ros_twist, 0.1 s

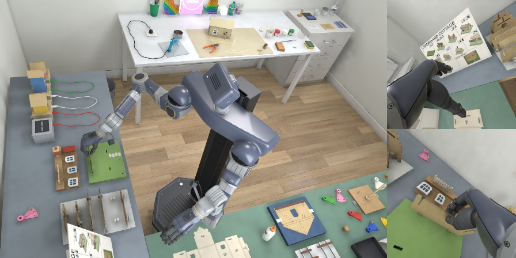R 481 -402 850, 10 -2 -100, 92 -38 10, 0, tips 15 39 125, 24 54 126, 6 54 126, -10 41 57, -22 42 52. L 450 221 977, 18 -4 -98, -97 17 -18, 96, tips 15 12 123, 21 -106 124, 4 -106 125, -13 -107 122, -28 -104 102. Base. Camera 867 487 2147, -54 -40 -74, -72 68 17

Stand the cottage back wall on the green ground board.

right_twist: {linear: {x: -0.003, y: 0.001, z: -0.009}, angular: {x: 0.00, y: 0.00, z: 0.00}}
right_gripper: {position: 0.000}
right_thumb: {thumb_x: 0.000, thumb_y: 0.000, thumb_z: 0.000}
right_index: {index_x: 0.000, index_y: 0.000, index_z: 0.000}
right_middle: {middle_x: 0.000, middle_y: 0.000, middle_z: 0.000}
right_ring: {ring_x: 0.000, ring_y: 0.000, ring_z: 0.000}
right_little: {little_x: 0.000, little_y: 0.000, little_z: 0.000}
left_twist: {linear: {x: 0.000, y: 0.000, z: 0.000}, angular: {x: 0.00, y: 0.00, z: 0.00}}
left_gripper: {position: 0.096}
left_thumb: {thumb_x: 0.000, thumb_y: 0.000, thumb_z: 0.000}
left_index: {index_x: 0.000, index_y: 0.000, index_z: 0.000}
left_middle: {middle_x: 0.000, middle_y: 0.000, middle_z: 0.000}
left_ring: {ring_x: 0.000, ring_y: 0.000, ring_z: 0.000}
left_little: {little_x: 0.000, little_y: 0.000, little_z: 0.000}
cmd_vel: {linear: {x: 0.000, y: 0.000}, angular: {z: 0.00}}
